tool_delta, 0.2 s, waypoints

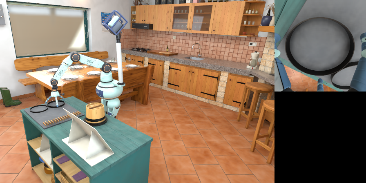R -873 871 1955, -2 100 -1, -50 -2 -87, 142, tips 0 -105 130, 92 53 131, -92 53 131. Base. Camera 897, 1 34 94, 100 -3 0

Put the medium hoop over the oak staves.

R501501507501502500500t500512510i489494508m510494507
